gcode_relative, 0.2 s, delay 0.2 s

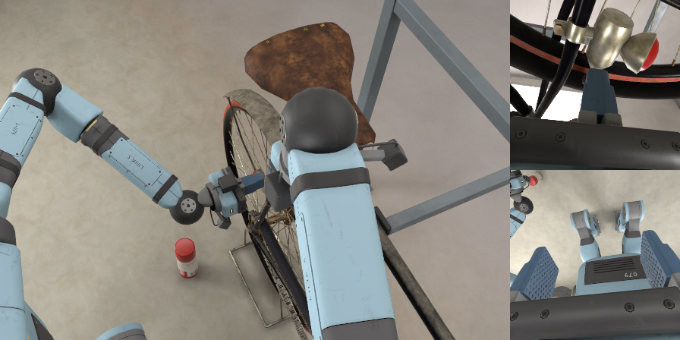R 511 23 1146, 0 0 -100, 0 -100 0, 94. L 620 355 683, 100 0 0, 0 100 0, 0. Camera 299 -262 1751, 25 50 -83, 91 -42 3

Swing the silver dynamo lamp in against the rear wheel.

T1 G91 G1 X0.0 Y-0.1 Z0.0
T2 G91 G1 X4.4 Y-0.3 Z-0.7 A0.0 B0.0 C0.0 S0.3
